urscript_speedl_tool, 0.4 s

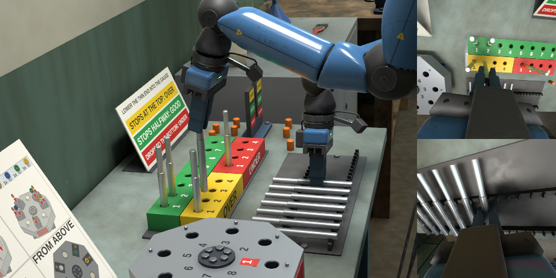R 183 659 1342, -6 98 -19, 30 20 93, 14. L -57 473 1262, -24 96 11, 41 0 91, 13. Base. Camera 681, -3 37 93, 100 8 0

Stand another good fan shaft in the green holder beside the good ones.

speedl(in_tool([0.005, 0.004, -0.044, 0.00, 0.00, 0.00]), a=5) # right
rq_move(255) # right
speedl(in_tool([0.000, 0.000, 0.000, 0.00, 0.00, 0.00]), a=5) # left
rq_move(233) # left
set_base([0.000, 0.000, 0.000])
